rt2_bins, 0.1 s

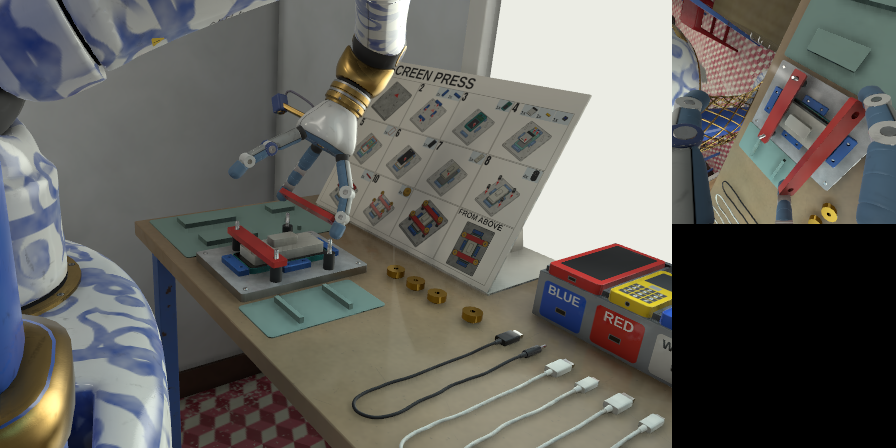R 317 -333 95, -11 52 -85, 20 -82 -53, 142, tips 0 -92 141, 83 43 141, -72 42 144. Base. Camera -441 -117 359, 88 -33 -35, -33 -94 6

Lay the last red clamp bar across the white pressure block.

0 128 128 128 129 128 128 0 128 128 128 128 128 128 128 128 128 128 128 128
